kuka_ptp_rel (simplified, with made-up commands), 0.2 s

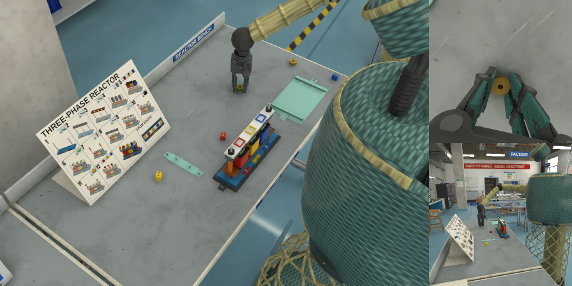R joints 101 50 51 104 -90 -59 -76, 712 -302 23, 0 0 -100, 80 60 0, 26. Torso joints 706. Base. Camera -100 744 1253, 43 -47 -77, -74 -68 0

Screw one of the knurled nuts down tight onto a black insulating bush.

PTP_REL {A1 1.63, A2 0.13, A3 0.33, A4 2.42, A5 0.22, A6 -1.30, A7 -1.94}
GRIP(15.9)
SET_torso({t1 -1.0})
